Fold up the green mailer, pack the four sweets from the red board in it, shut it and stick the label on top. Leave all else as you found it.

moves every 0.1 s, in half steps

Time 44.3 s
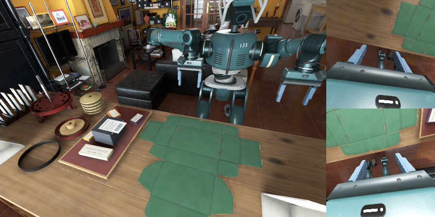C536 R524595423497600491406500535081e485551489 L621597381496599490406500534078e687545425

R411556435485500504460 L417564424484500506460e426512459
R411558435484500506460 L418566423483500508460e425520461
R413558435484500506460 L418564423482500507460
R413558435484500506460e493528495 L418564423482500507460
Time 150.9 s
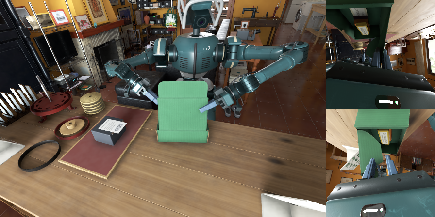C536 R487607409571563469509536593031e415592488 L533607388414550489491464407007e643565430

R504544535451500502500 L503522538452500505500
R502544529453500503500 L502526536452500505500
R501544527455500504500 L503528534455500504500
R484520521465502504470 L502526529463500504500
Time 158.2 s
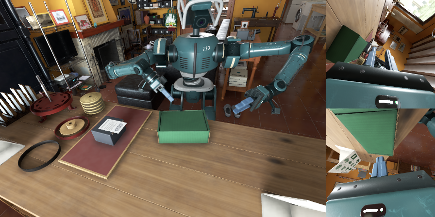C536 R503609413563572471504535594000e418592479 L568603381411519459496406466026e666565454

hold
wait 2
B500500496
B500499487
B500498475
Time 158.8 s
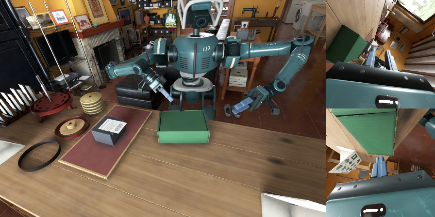C536 R503609413563572470505535594000e418592481 L568603381411519459496406466026e665565452

B500497462
B500497451
B500496441
B501495433
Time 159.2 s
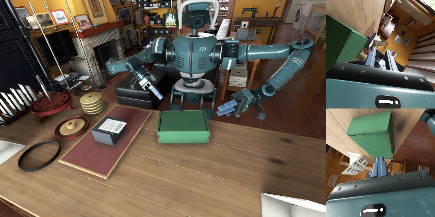C536 R487609421558572462518535592000e413592499 L547603379406519472491406467026e654565437

R500500500 B501495427
B500495423
B500494420
B500494420
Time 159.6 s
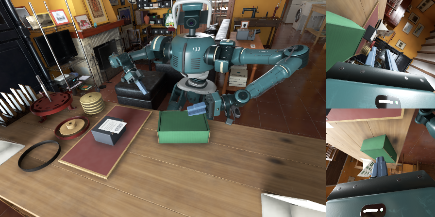C536 R466609436548572450538535586000e410593529 L515603383402519494484406470026e632565415

B500494421
B500495424
B500495430
B500496438
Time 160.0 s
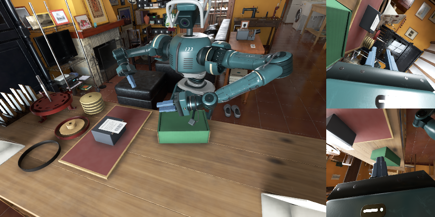C536 R448609456536572440556535575000e415592559 L484603394403519516477406474026e606565399

B500496447
B501497457
B501498468
B500499480
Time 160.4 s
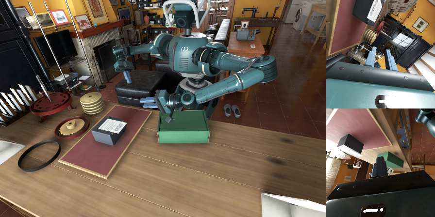C536 R440609470528572436566535567000e420593576 L467603403406519528474406477026e589565392

hold
hold
hold
hold
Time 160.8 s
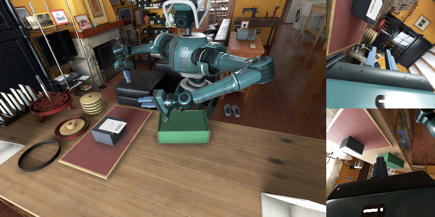C536 R439609471527572436566535566000e421593578 L466604404406519530474406478026e587565392

hold
R498500505504502500500 L498502495499502502514
R482500531526516505500 L483510469492512508500
R467500560551532509500 L469518441485524515500
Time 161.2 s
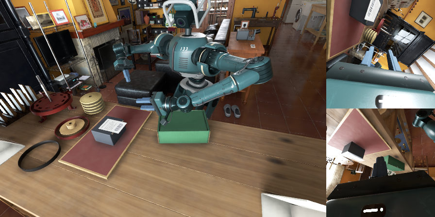C536 R437609476521580443571528565000e421591577 L464605400408517534476404483040e585565391

R457496577567542512500 L460524421481532518500
R456494586571544512500 L460526417480534520500
R460492581568540510500 L463524425482532521500
R466492572560536509500e493458471 L468520434486526518500
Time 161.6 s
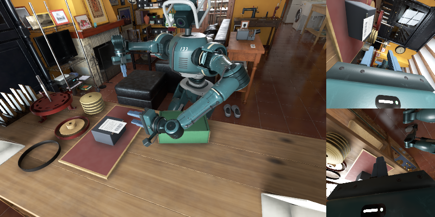C536 R429608493504599483587505549000e419581572 L456610384416510554488401500040e563569388

R472494560549530508500e497454481 L476514446487520514500
R485496535528516506500e500470491 L485506469492512508500
R495498511e500490496 L496502489
Re500496500
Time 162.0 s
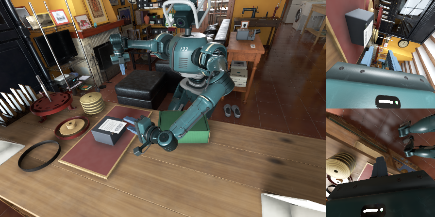C536 R426607499500600500592500540000e418575569 L453611379420509560492400505040e550576389

R500500500500500500500
R500500500
hold
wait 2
L496530505
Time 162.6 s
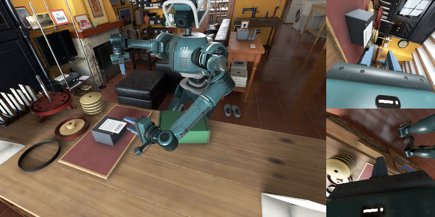C536 R426607499500600500592500540000e418575569 L453611379420509559492400505040e550575389

L491560511
L484576517
L479566519
L469544526
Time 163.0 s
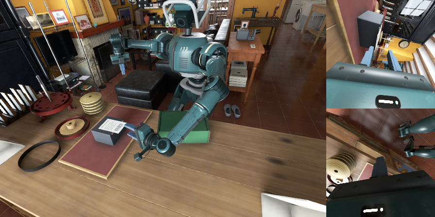C536 R426607499500600500592500540000e418575569 L450625382420509560492400505040e546583390

L463522530
L460510531
L461506529
L475502517
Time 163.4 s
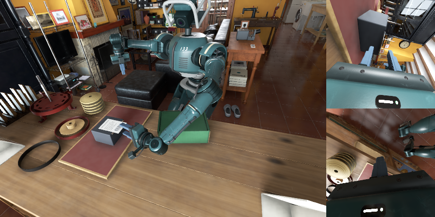C536 R426607499500600500592500540000e418575569 L443628388420509560492400505040e540585391

hold
hold
L501500498500500500460
hold
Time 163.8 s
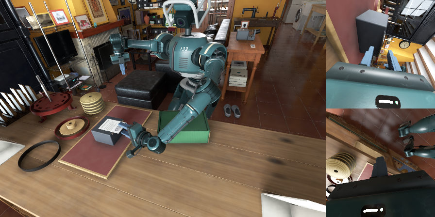C536 R426607499500600500592500540000e418575569 L441628389420509559492400505035e540586392

hold
hold
hold
hold
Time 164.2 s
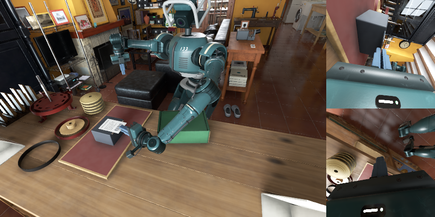C536 R426607499500600500592500540000e418575569 L441628389420509560492400505004e539586392

L503500499
L515500496
L528498491
L537496486
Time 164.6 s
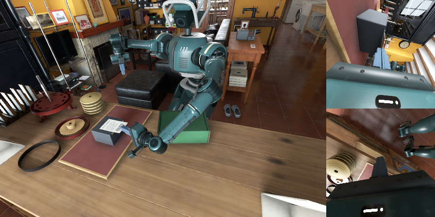C536 R426607499500600500592500540000e418575569 L443627388420509559493400505000e542585391

L532494488
L518496495
L507498499
hold
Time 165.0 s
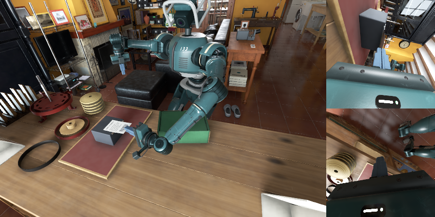C536 R426607499500600500592500540000e418575569 L448627386420509559492400505000e546584390

hold
hold
L518488495
L533472488
L535444485
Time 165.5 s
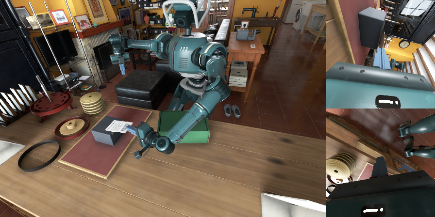C536 R426607499500600500592500540000e418575569 L452624385420509559492400505000e549581389

L526424490
L520418494
L517430496e530454502
L510458498
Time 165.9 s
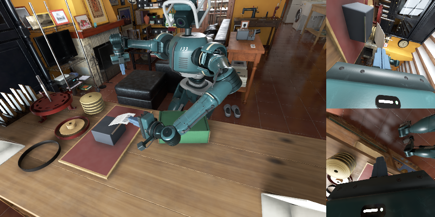C536 R426607499500600500592500540000e418575569 L456609383420509559492400505000e557572388

L501484498
hold
hold
hold
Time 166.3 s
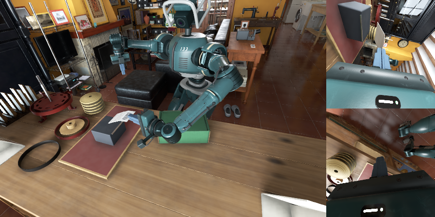C536 R426607499500600500592500540000e418575569 L457607383420509559492400505000e557570388

B500500501
L500500500 B499500506
B496501516
B493501528
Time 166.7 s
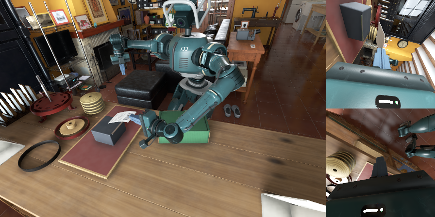C536 R427607497500600500591500542000e418575567 L459607382419509558492400505000e560571389

B490501540
B488501551
B485501560
B483502568
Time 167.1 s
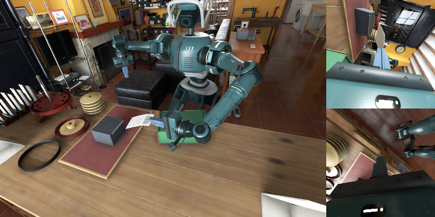C536 R435607484500600500584500554000e416575552 L483607374412509546492400504000e582571396

R502500501 B482502574
B482501578
B481501580
B480501581
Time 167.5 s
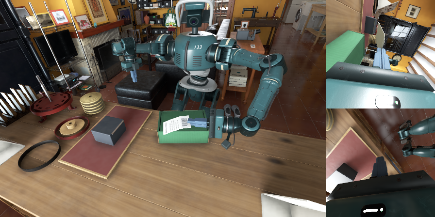C536 R449607468500600500572500569000e418575529 L518607370404509528491400502000e614571413

B480502580
B481501577
B483501572
B485501565
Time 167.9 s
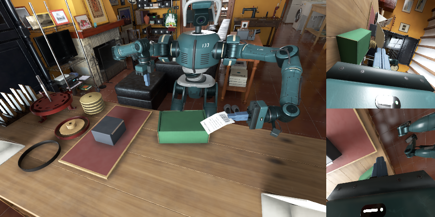C536 R472607453500600500552500585000e425575506 L563607375400509503491400500000e642571437

B487502557
B489501547
B491501537
B494501525
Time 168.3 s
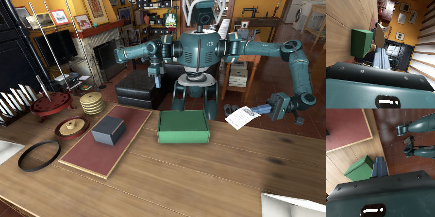C536 R486607446500600500539500592000e432575492 L588607383401509488491400499000e657571455

B497501513
hold
hold
hold
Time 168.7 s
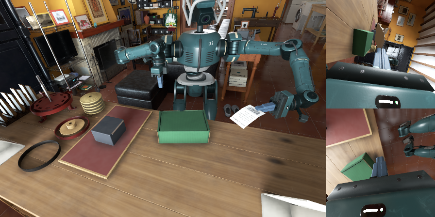C536 R488607445500600500537500593000e433575490 L591607384401509486491400498000e659571458

hold
L493500501501498498500
L458502510506484485500
L419502519515470471500
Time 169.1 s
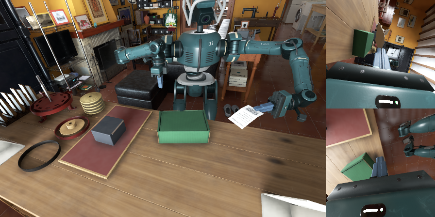C536 R489607445500600500537500593000e433575490 L588607384402513482487401496000e660568460

L395502530518460464500
L385504533521456463500
L383508532519452467500
L385508533514448473500
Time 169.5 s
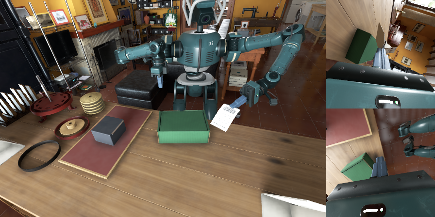C536 R488607445500600500537500593000e433575490 L565607391418539458468408476000e656553462

L389508534511450481500e449512458
R501500498 L397506531507450488500e431528444
R515502470499494493500e508490491 L391502529500450496500e404532434
R533504429495488481500e521490472 L387500529492448503500e369532434
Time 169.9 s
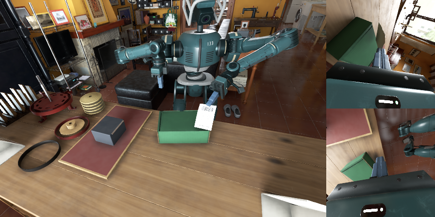C536 R490607443502600500536500593000e434574489 L541608398442549435472413460000e641557452

R546506400494484473500e534502458 L387504529485448509500e339530443
R550506391494482469500 L391506531481450514500e325536461
R553506388494480469500 L414520532483460514500
R553506388492480468500 L449542528489474510500
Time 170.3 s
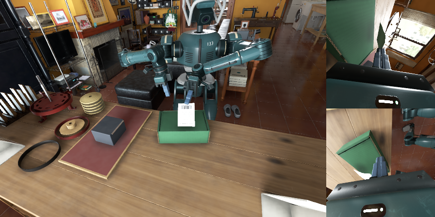C536 R499608422522597498524497597000e442576479 L519610405464537414492407464000e609564443

R556504387492480468500 L480556520494488504500
R556506387492482468500 L495560515
R550518395493482471500 L499552517
R540538413493486475500 L503544519
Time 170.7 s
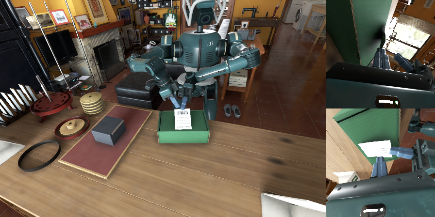C536 R509609401541591497511498599000e458579466 L516621408468534411496406466000e600573442

R528560442494490484500 L503528514
R514576473
R503572493 L499502502
R500554500
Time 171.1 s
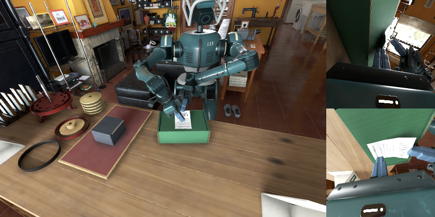C536 R513622391549587498505500600000e465586463 L516625411468533411496406466000e600575442

R500536500
R500528500501500498500
R500518500
hold
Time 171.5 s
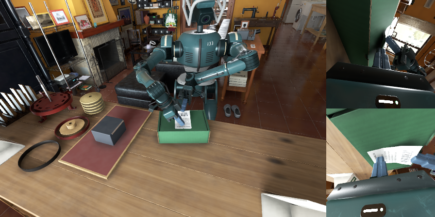C536 R513628391551586497505500600000e464589463 L516625411468533411496406466000e600575442

hold
hold
hold
R500516500 L500500500500500500516
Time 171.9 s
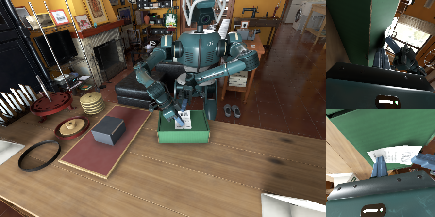C536 R513628391551586497505500600000e464589463 L516625411468533411496406466000e600575442

hold
hold
hold
hold
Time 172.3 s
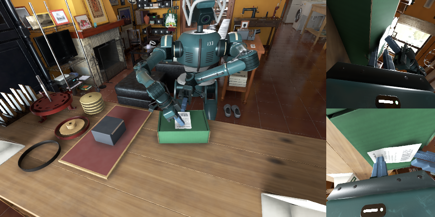C536 R513628391551586497505500600000e464589463 L516625411468533411496406466016e600575442

hold
L502498505
L508490526e502486501
L518482545500500500534e498466504
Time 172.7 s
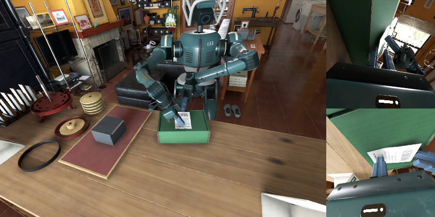C536 R513628391551586497505500600000e464589463 L517624413468533411496406466016e600574442

L520476555
R501510503 L521466557e498462505
R500492511 L522446560e494438513
R502478525 L522428560e500430515
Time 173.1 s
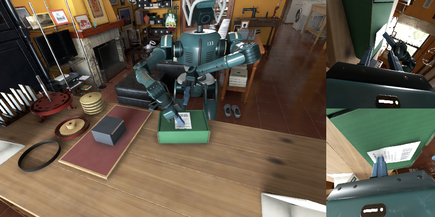C536 R513628391550586498505500600000e464589464 L522617425468533411496406466048e599565444

R501480546 L520422559e504438517
R503500554 L519434547e504444517
R500526535500500500500 L510462526e501462513
R500534511
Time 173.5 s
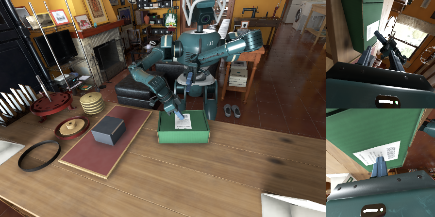C536 R514627400550587498505500600000e455590469 L525604435468533411496406466050e600553447

R499526502
R501510503
R500492511
R500476524 L499502497
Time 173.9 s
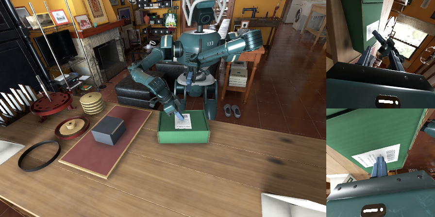C536 R514628401550587498505500600000e454591469 L525604435468533411496406466050e600553447

R502478545
R503500554
R500528535
R500534511
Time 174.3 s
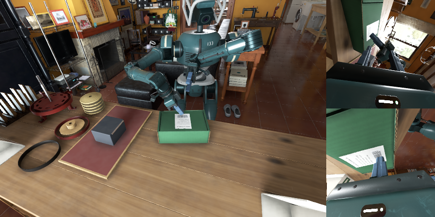C536 R514627409550587497505500600000e448592474 L525604435468533411496406466050e600553447

R502524501
R502516501
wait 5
L499500497
hold
hold
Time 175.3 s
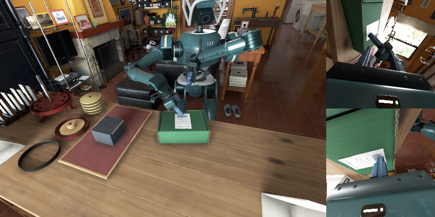C536 R514629410550586497505501600000e448593474 L525604435468533411496406466050e600553447

R502482501
R496450500502500501540
R472422499500500500540 L501500498
R442422503500500500540
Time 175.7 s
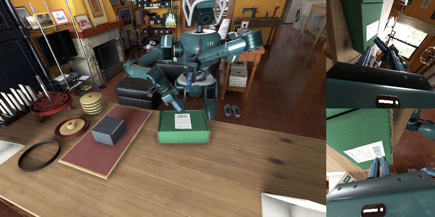C536 R512620410550587497505500600008e447589474 L525604435468533411496406466050e600553447

R411434503500500500540e471466522
R390448502500500500534e465468530
R380454504
R382456505
